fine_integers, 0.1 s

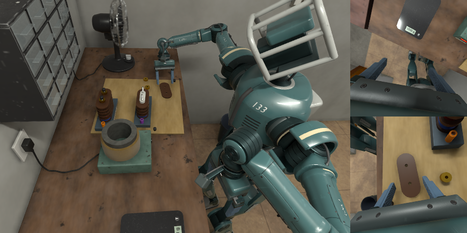R 259 -525 948, 6 47 -88, 100 -9 1, 72. L 329 248 1178, 0 -1 -100, 0 -100 1, 110. Base. Camera 562 462 1747, -25 -64 -72, -95 30 6
25920,-52516,94816,-20405,-18685,-5320,7157,32895,24842,117842,31349,19,7,11000,0,0,0

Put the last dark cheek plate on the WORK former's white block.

25920,-52516,94216,-20412,-18676,-5322,7157,32896,24840,117837,31349,18,5,11000,9,-3,1
